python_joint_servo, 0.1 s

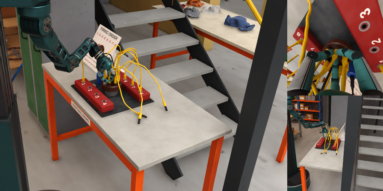R joints -62 32 66 -52 -96 -79, 418 385 985, 29 6 -95, -73 66 -18, 9, tips 0 -11 150, 11 6 151, -13 7 151. Torso joints 827. Base. Camera 270 -1473 1952, 17 85 -50, 99 -16 6
arm.servo_j([-1.086, 0.560, 1.147, -0.915, -1.667, -1.371])
arm.gripper.move(0.009)
arm.move_thumb(0.000, -0.011, 0.150)
arm.move_index(0.011, 0.006, 0.151)
arm.move_middle(-0.013, 0.007, 0.151)
torso.move(0.827)
base.move(0.000, 0.000, 0.000)

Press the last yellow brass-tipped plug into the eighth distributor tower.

arm.servo_j([-1.086, 0.572, 1.075, -0.912, -1.637, -1.332])
arm.gripper.move(0.017)
arm.move_thumb(0.000, 0.011, 0.136)
arm.move_index(-0.018, -0.010, 0.128)
arm.move_middle(0.017, -0.009, 0.128)
